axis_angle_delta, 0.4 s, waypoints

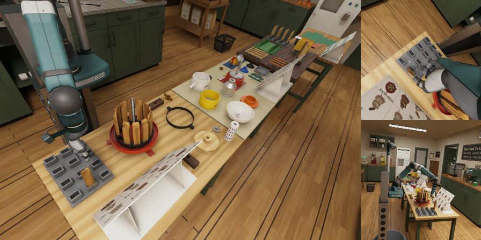R 586 -194 1005, 59 5 -80, -80 -6 -60, 8, tips 19 54 118, 23 76 101, 5 79 106. Base. Camera 989 -294 1585, -38 59 -71, 75 65 13

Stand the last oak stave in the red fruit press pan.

position: 1.3 -2.4 -5.0; rotation: -0.03 -0.08 -1.00 5.5; gripper: 0.9; thumb: 0.0 0.0 0.0; index: 0.0 0.0 0.0; middle: 0.0 0.0 0.0
base: 0.0 0.0 0.0
